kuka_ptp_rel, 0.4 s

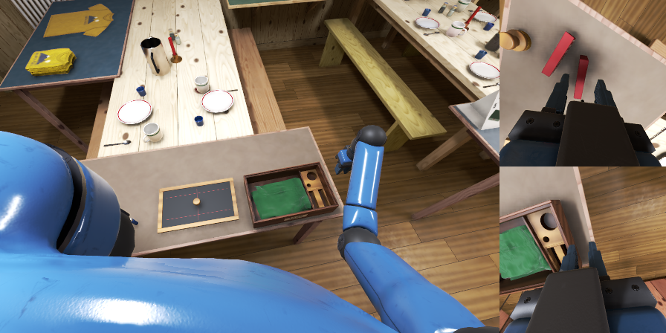R joints -1 25 82 2 -103 -22, 600 -202 146, 7 3 -100, 40 -92 0, 22. L joints 83 37 53 -6 -85 53, 129 796 93, -10 10 -99, 70 71 0, 46. Torso joints 723. Base. Camera 95 20 867, 49 15 -86, 29 -96 0

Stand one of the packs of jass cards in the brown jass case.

R: PTP_REL {A1 7.66, A2 7.63, A3 -11.28, A4 0.82, A5 6.88, A6 3.30}
L: PTP_REL {A1 -0.01, A2 -0.02, A3 0.05, A4 0.00, A5 -0.03, A6 0.00}
